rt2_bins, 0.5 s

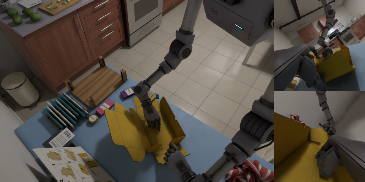R 359 9 11, 6 52 -85, 10 85 52, 0, tips 21 44 80, 21 49 125, 5 43 74, -11 40 66, -27 37 60. L 394 187 88, 3 -63 -77, -3 77 -63, 31, tips 15 -14 109, 24 -77 109, 5 -44 74, -11 -41 66, -27 -38 59. Base. Camera 634 422 963, -24 -58 -78, -89 44 -6

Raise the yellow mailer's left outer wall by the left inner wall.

0 128 128 128 128 128 128 255 128 128 128 128 128 128 128 128 128 128 128 128 128 128 128 123 92 118 127 128 128 183 129 125 128 128 128 128 128 128 128 128 128 128 128 128 128 128 128 128
